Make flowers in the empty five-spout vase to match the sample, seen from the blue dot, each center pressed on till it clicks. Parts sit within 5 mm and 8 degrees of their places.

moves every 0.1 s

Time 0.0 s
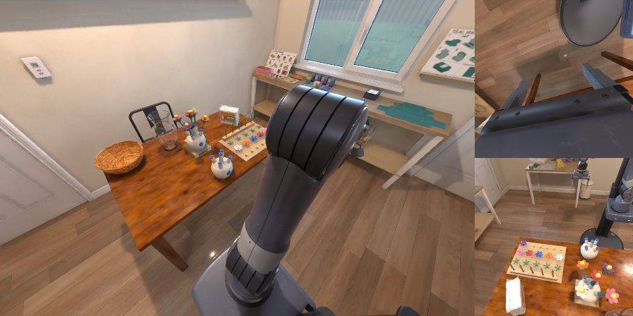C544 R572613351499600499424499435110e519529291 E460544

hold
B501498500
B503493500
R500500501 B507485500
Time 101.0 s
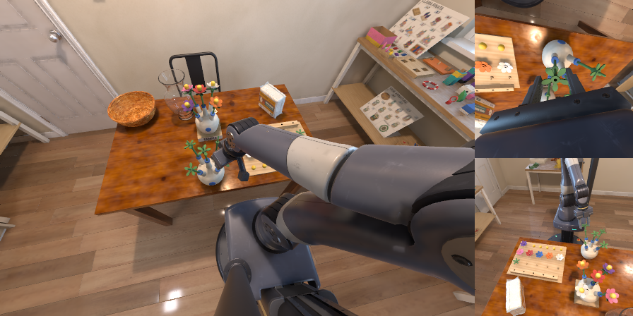C560 R483628318471594519423489438047e540523252 E492560

R496513503
R496516503
R496515503
R497511503
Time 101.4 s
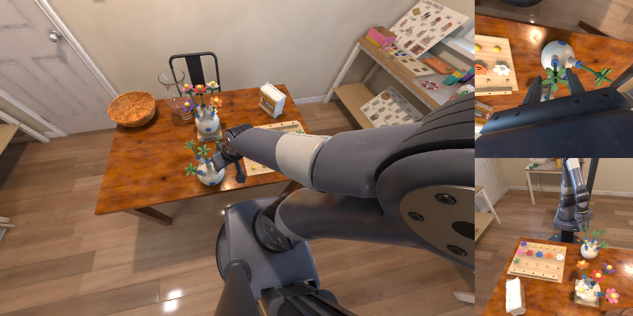C560 R481634319471594519423489438047e535522259 E492560

R498506502
R500502500
hold
hold
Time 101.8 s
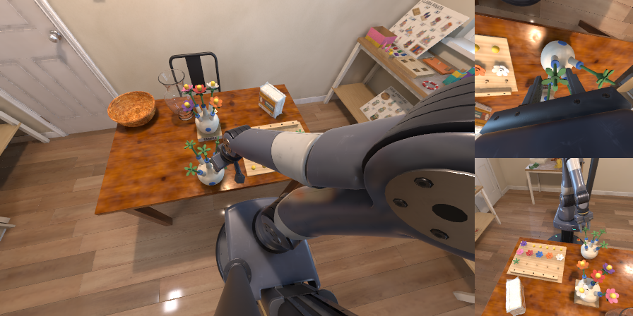C560 R480636320471594519423489438047e534521261 E492560

R500502501500500500511
hold
hold
R500499500
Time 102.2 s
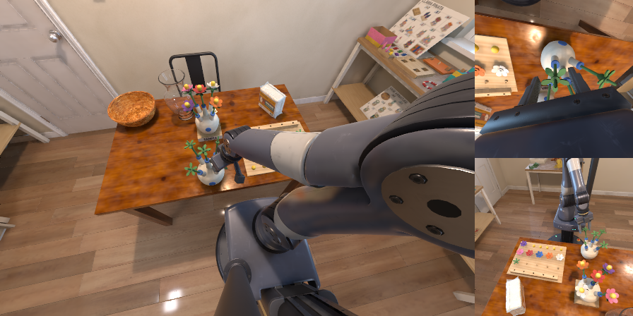C560 R480636320471594519422489438058e534521261 E492560

R501498500
R502495499
R504489498
R507480496
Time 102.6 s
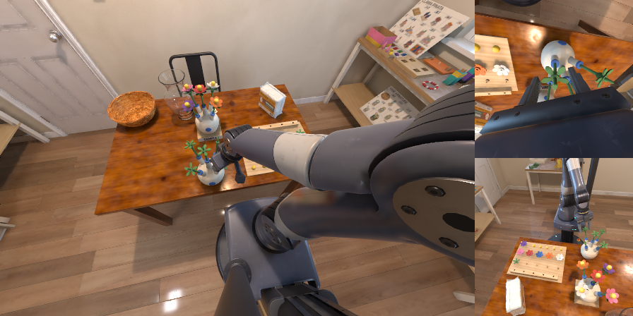C560 R481634319471594519423489438058e536522258 E492560

R511474496500500500505
R523477505499502499500
R534486517498504498500
R539500527497505497500
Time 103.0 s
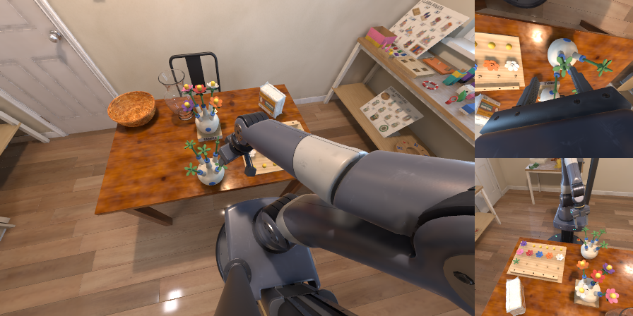C560 R490625322473594519421489440063e539524248 E492560

R541512531497505496500
R541519532497505496500
R542521531497505497500
R541522531497505497500
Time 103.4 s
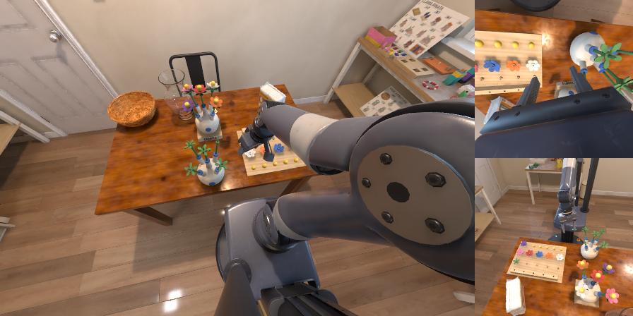C560 R507631335478596516416489446063e530521261 E492560

R541522531497506496500
R541522531497506496500
R541522531498505497500
R541522530498505497500
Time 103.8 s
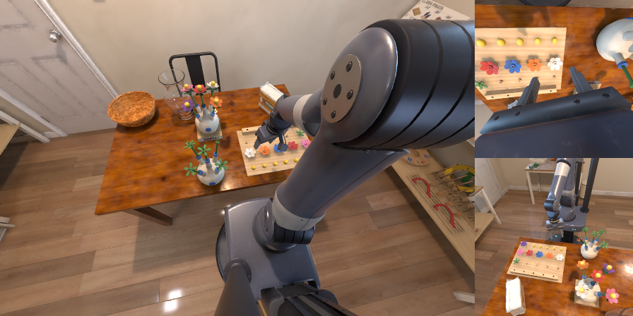C560 R524640348482598513412491453063e531522281 E492560

R542522530497505496500
R542521531497505496500
R540521531497506496500
R540521530497506496500
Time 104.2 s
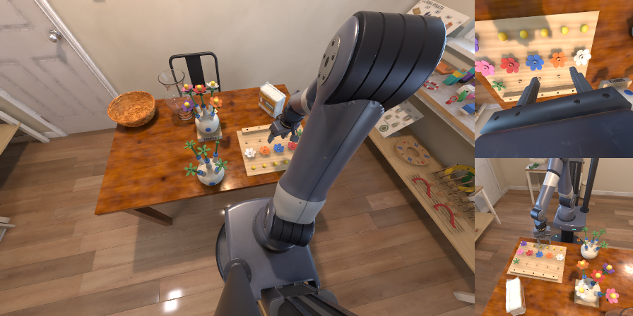C560 R540648360487599510409492460063e537528300 E492560

R541522530498505497500
R540521529498505497500
R540521529497505497500
R540521530497505497500
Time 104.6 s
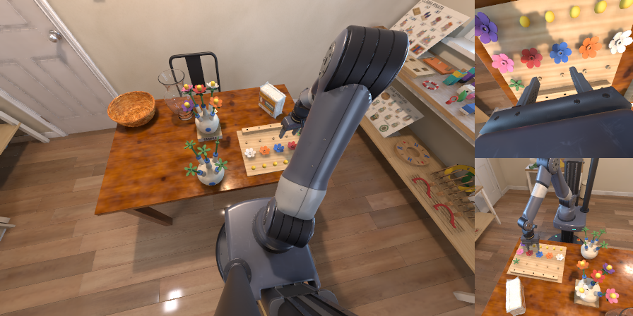C560 R559658374492600506405495468063e546538316 E492560

R539521530498505496500
R539520529498505496500
R539520528497505497500
R537519527498505497500
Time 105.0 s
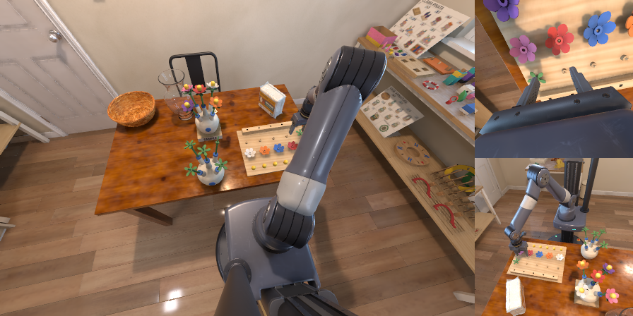C560 R576667388497600502403498475063e555551329 E492560

R531516523498504497500
R522511516499503498500
R514507510500502499500
R506502505500501499500
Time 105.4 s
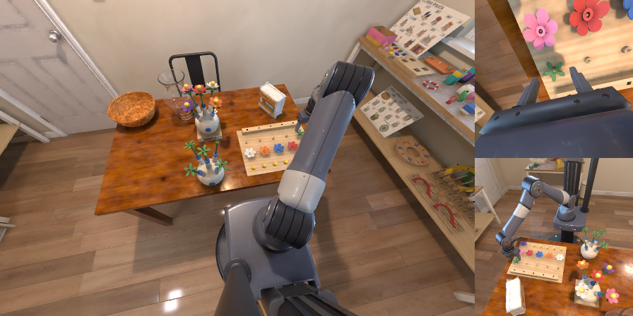C560 R586673395500600499402500480063e560561335 E492560

hold
hold
hold
hold
R500500499
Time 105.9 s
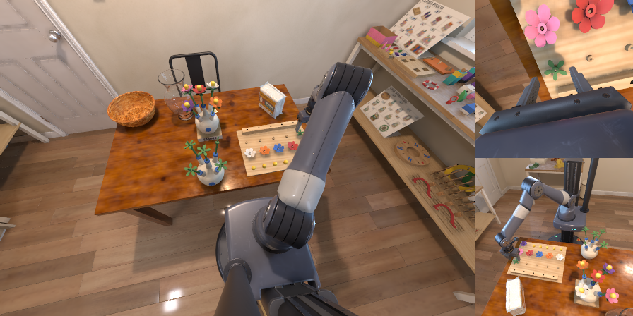C560 R587673396500600499402500480063e560561336 E492560

R500500498
hold
hold
R500499499
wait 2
R500503499
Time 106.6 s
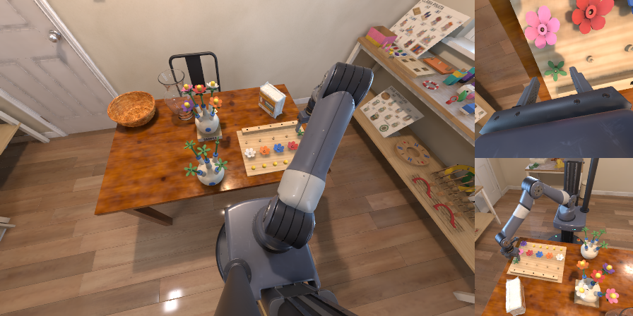C560 R587673395500600499402500480063e560561335 E492560

R500509499
R499516500
R499519500
R500517499
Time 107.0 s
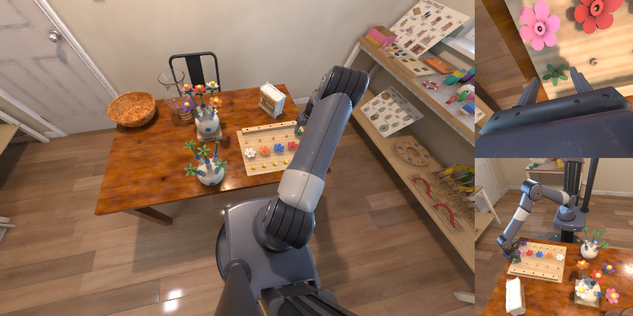C560 R587680395500600499402500480063e561565338 E492560

R500511499
R500505499
hold
hold
R500499499500500500476
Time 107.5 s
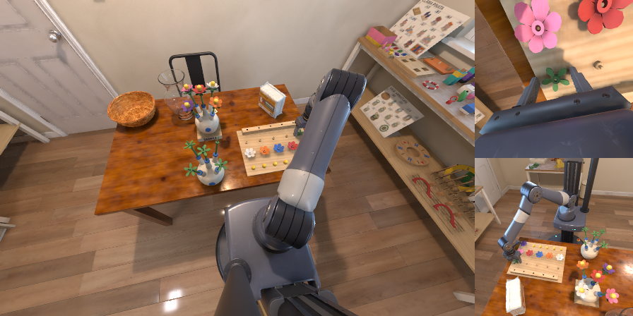C560 R587683395500600499402500480063e561567339 E492560

hold
hold
hold
hold
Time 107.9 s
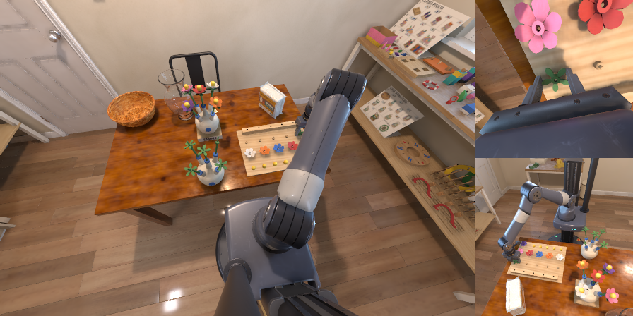C560 R587683395500600499402500480047e561567339 E492560

hold
R500498499
R500491499
R498483499
R487476494499501501500
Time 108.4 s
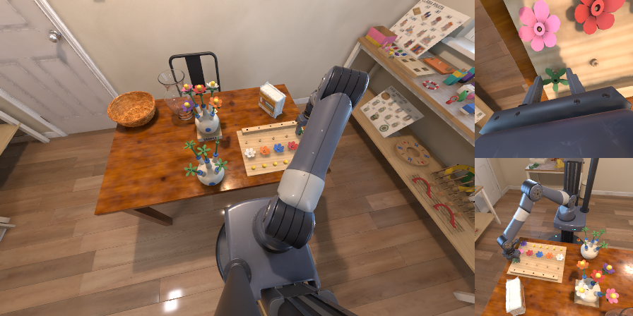C560 R586678395500600499402500481047e561565337 E492560

R475471489498503501500
R464471485497505501500
R457474481496505502500
R454475480496505502500
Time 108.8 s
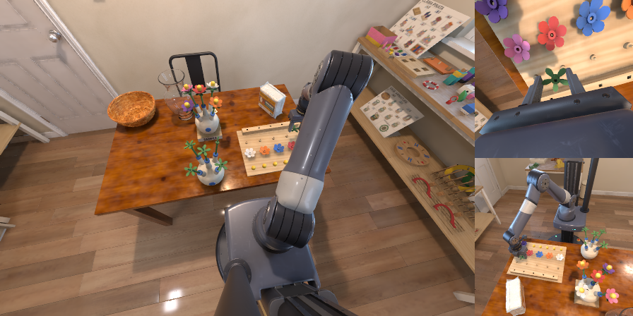C560 R570666388498600495401498487047e552553332 E492560

R454475480495506502500
R454475480495506502500
R454476481496506502500
R453476480496506502500
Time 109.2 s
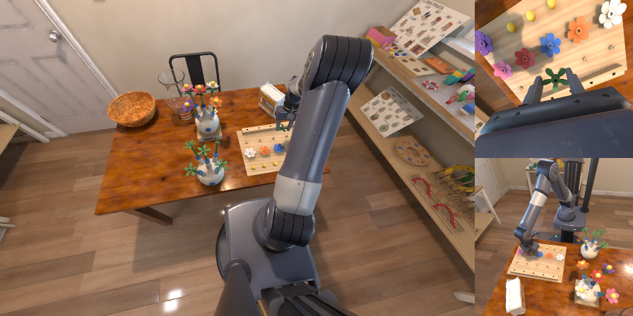C560 R550655380496599489400495497047e541543324 E492560

R454476480495506503500
R454475480495506503500
R454475481496505502500
R454475481496505502500
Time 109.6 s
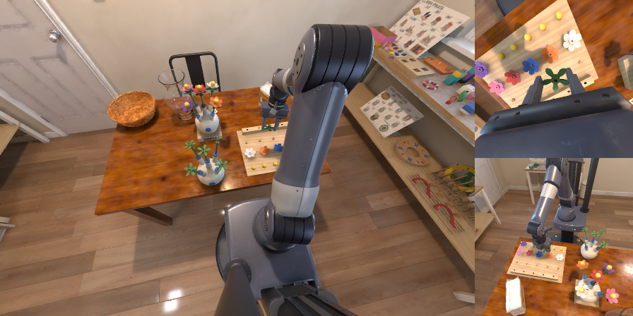C560 R529644371492598483400493506047e533536316 E492560

R453475480495506503500
R454475481495506503500
R454475480496506502500
R454475480496506502500
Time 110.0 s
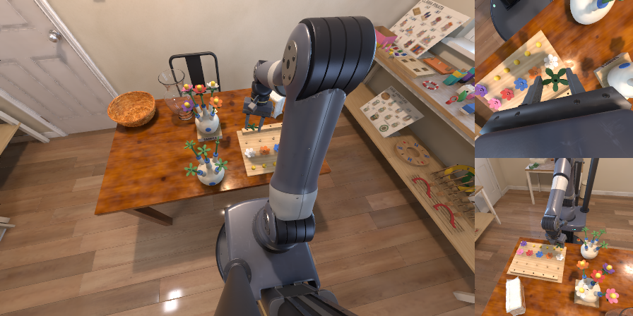C560 R509634363488597478402491515047e526531307 E492560

R455475481496506502500
R454475482495506503500
R454475481495505503500
R457477482496505502500
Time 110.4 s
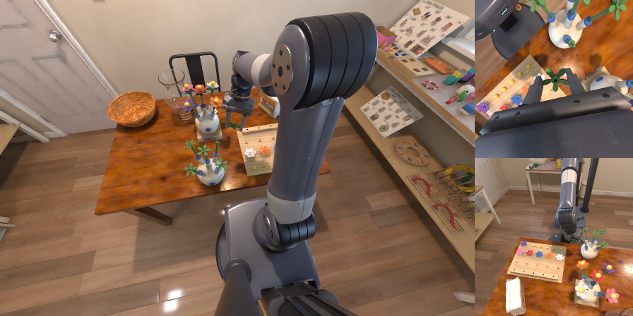C560 R489623354483595472403490524047e521528300 E492560

R462480485497505502500
R473485489497504502500
R484490493
R493495497
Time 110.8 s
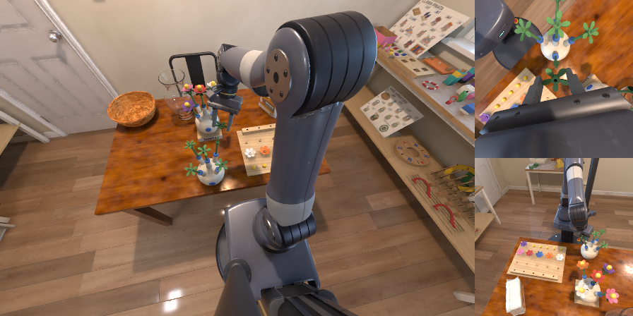C560 R479617350481594470405490529047e518527296 E492560

hold
hold
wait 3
R502499500
hold
